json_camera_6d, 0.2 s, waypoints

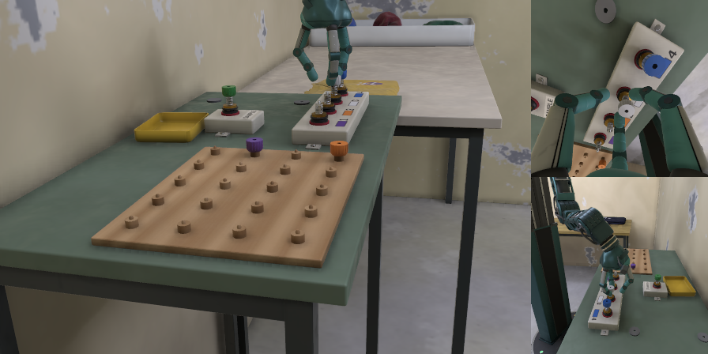R 120 -202 1151, 4 94 34, 93 9 -35, 38, tips 0 -26 152, 22 13 152, -27 16 154. Base. Camera 292, -4 -94 -34
{"arm": {"position": [0.120, -0.202, 1.151], "rotation": [0.356, -0.330, 0.874, 0.934, 0.085, -0.348], "gripper": 0.038, "thumb": [0.000, -0.026, 0.152], "index": [0.022, 0.013, 0.152], "middle": [-0.027, 0.016, 0.154]}, "base": [0.000, 0.000, 0.000]}

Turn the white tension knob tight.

{"arm": {"position": [0.110, -0.196, 1.139], "rotation": [0.358, -0.333, 0.873, 0.933, 0.089, -0.349], "gripper": 0.032, "thumb": [0.000, -0.025, 0.152], "index": [0.022, 0.012, 0.152], "middle": [-0.019, 0.011, 0.152]}, "base": [0.000, 0.000, 0.000]}
